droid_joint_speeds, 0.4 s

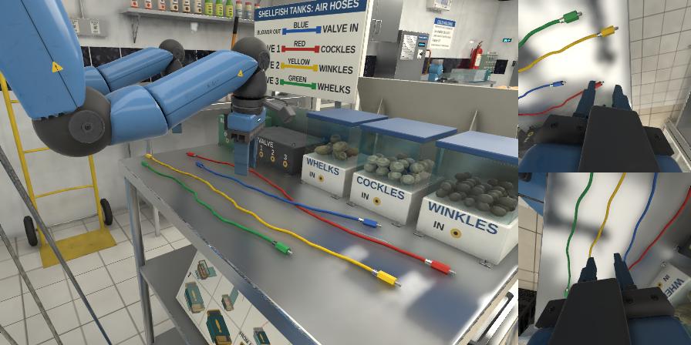R joints -5 9 103 5 -109 -116, 485 -163 92, 3 9 -100, 84 53 7, 34. L joints 4 13 97 -1 -110 154, 511 247 94, 1 1 -100, 37 93 1, 34. Torso joints 802. Base. Camera 101 -689 324, 59 73 -35, 79 -62 3

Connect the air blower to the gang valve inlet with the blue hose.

[0.26, 0.06, -0.14, 0.16, 0.17, 1.10, 0.64, -0.21, 0.05, -0.13, -0.10, -0.03, -0.31, 0.64, 0.000, 0.000, 0.000, 0.000]
